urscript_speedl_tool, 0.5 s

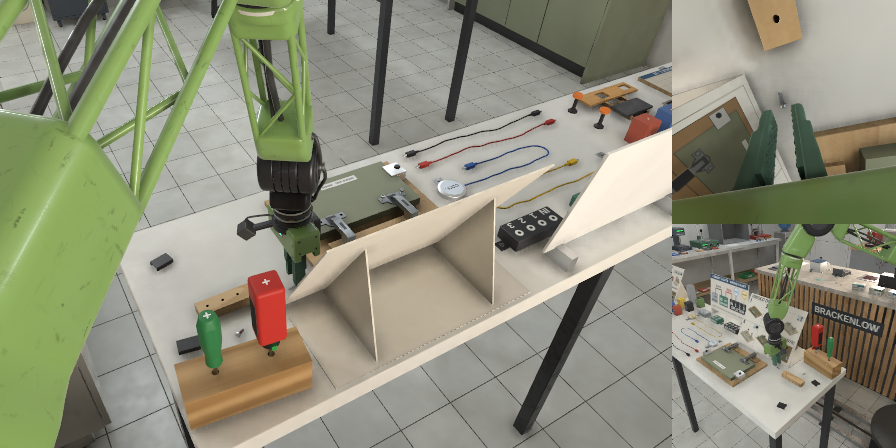R -47 752 707, 3 100 -6, -48 6 88, 18. Base. Camera 776, 2 66 75, 100 -3 0

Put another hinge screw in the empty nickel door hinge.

speedl(in_tool([0.002, -0.001, 0.036, -0.12, -0.01, -0.03]), a=5)
rq_move(211)
set_base([0.000, 0.000, 0.000])
